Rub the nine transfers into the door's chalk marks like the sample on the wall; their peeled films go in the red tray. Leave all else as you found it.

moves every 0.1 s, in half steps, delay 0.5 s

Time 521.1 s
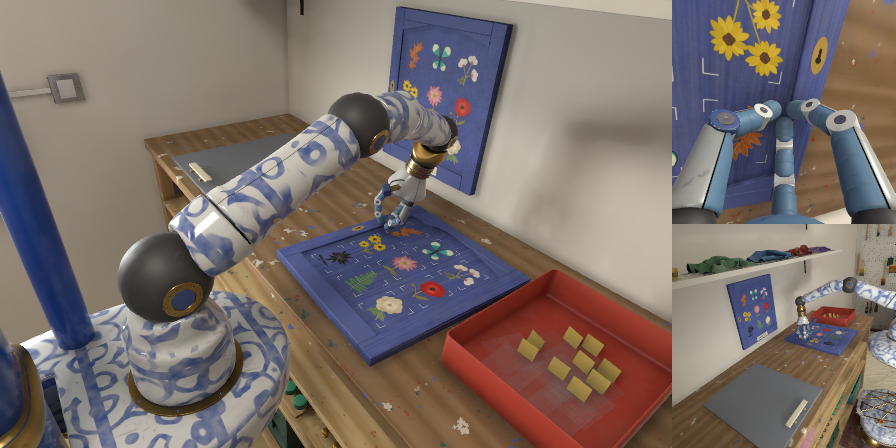C532 R533644476462592509474481595008t500488647i510506647m491506647e510564408

R504508497
R504506497m495500502
R505506496m495500502
R505506496m496500502
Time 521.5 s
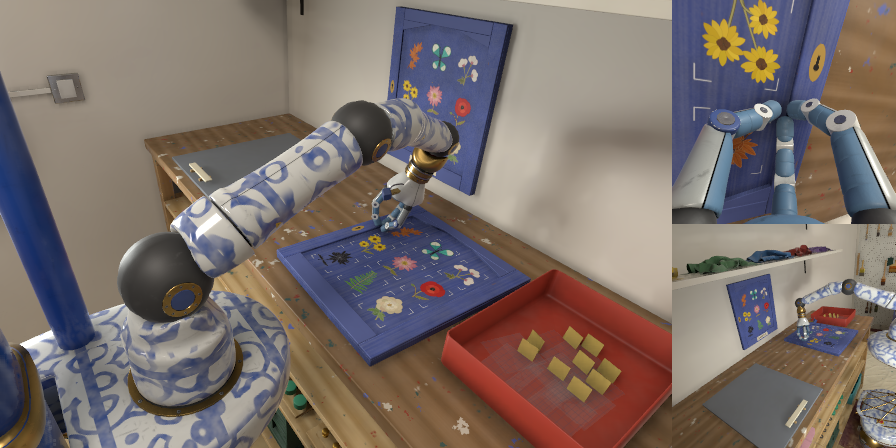C532 R533645476462592509474480595006t500488647i510506647m493506645e510565408

R505506496
R505504496
R504498497t500497501
R503490499499502497500
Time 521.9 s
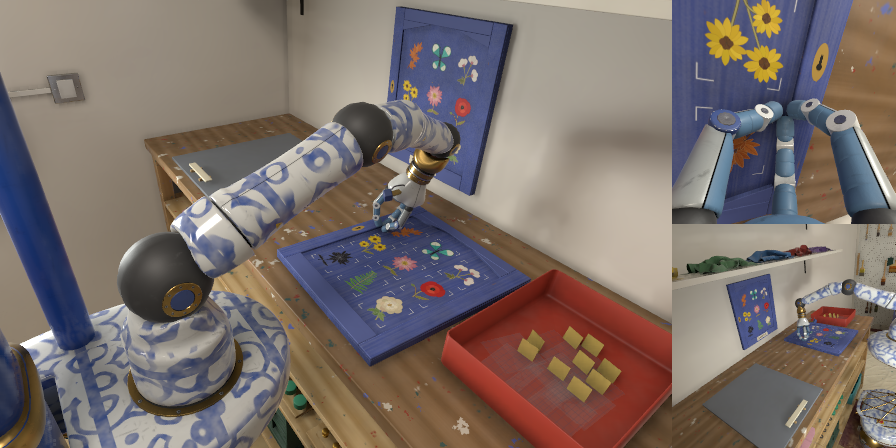C532 R533646475461592509474480595006t500490646i510506647m491505646e510565408

R509486500498506492500m499500500
R519486499493510483500t500501500m501500499
R528492499492514477500m502500499
R532496499489518474500
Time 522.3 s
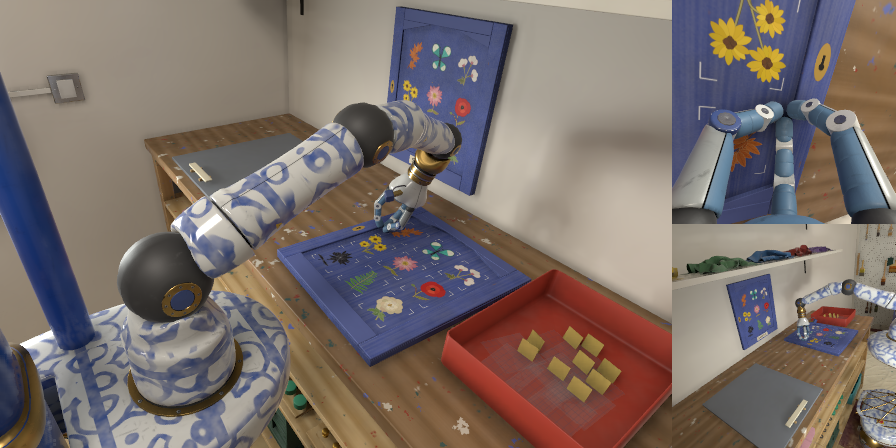C532 R534645475461592509474480595007t500490646i510506647m490506647e511565408

R537500500490518472500
R536500501490518472500
R537500500489518471500
R532500499489516474500
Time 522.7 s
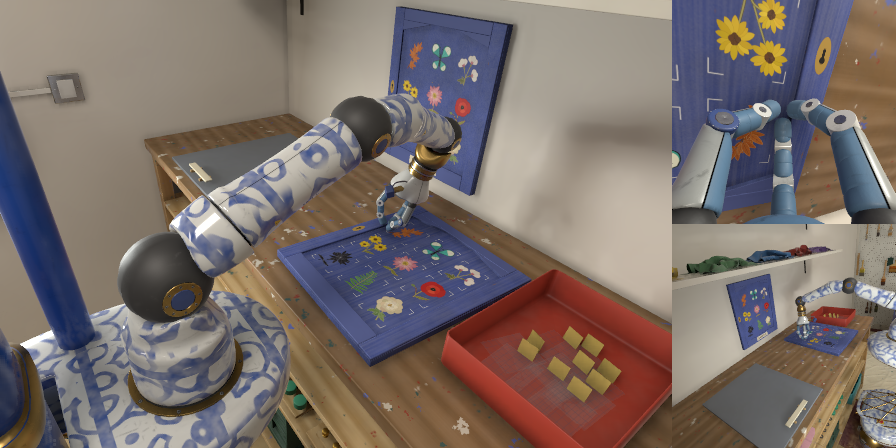C532 R537643474470595508478485596008t500488647i510506647m489505647e508561408

R521500500493510483500
hold
hold
hold
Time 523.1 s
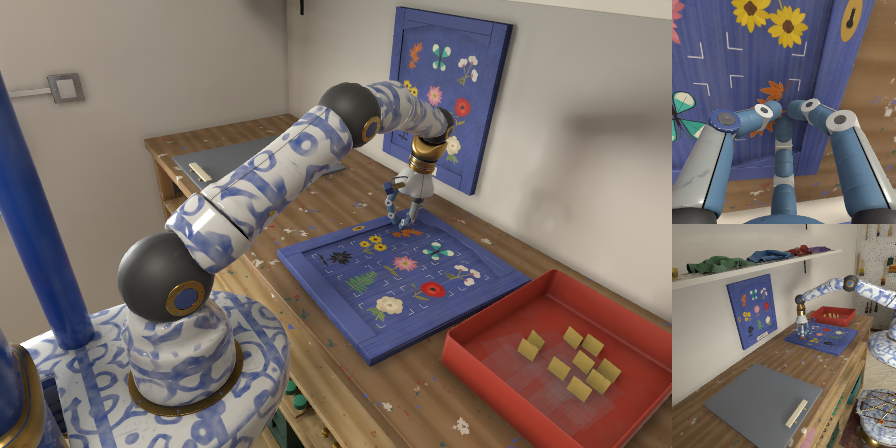C532 R545642474489599504488495599007t500489647i510506647m490505647e503558411

R487512495
R478522490
R482524490500502500500
R493520496
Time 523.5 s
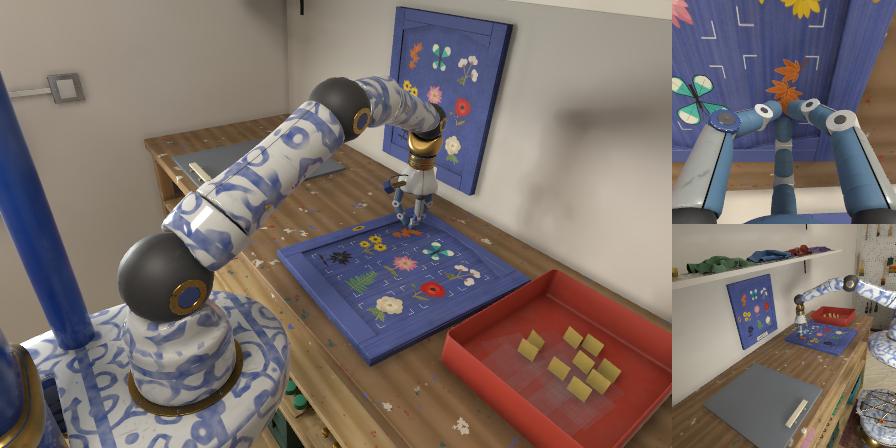C532 R549642474500600500494500600007t500489647i510506647m490505647e502557413

R500516500500500500500
R500514500
R501514498
R504516497
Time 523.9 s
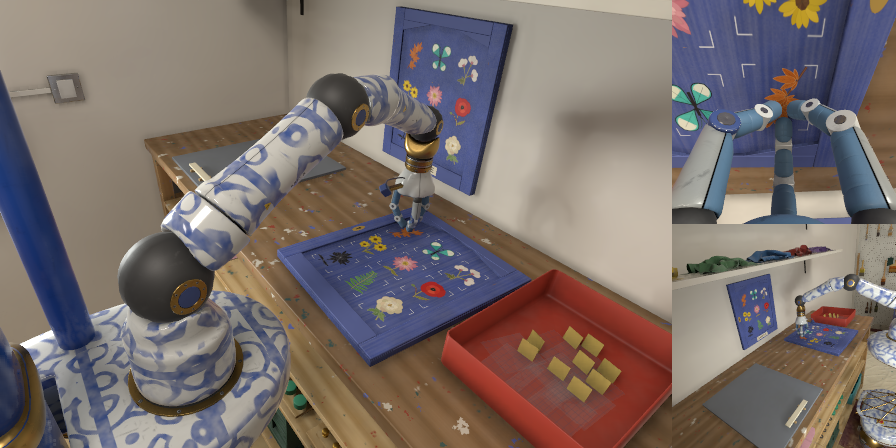C532 R547644473500600500494500600007t500489647i510506647m490505647e501555412

R505516496
R506514497
R507514499t500498501m499500501
R507514504t500497501
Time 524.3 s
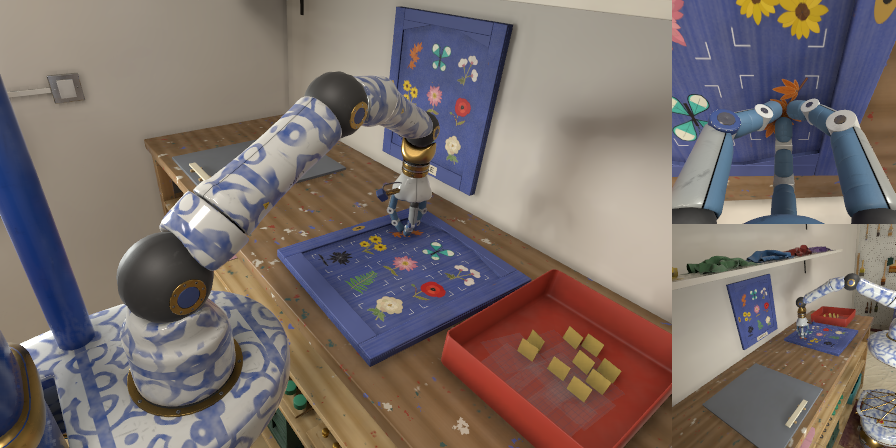C532 R546646473500600500495500600007t500489646i510506647m490505646e501555412

R500512509
R494512511t500496502
R488512505i501501501m497502501
R487512499t500497502
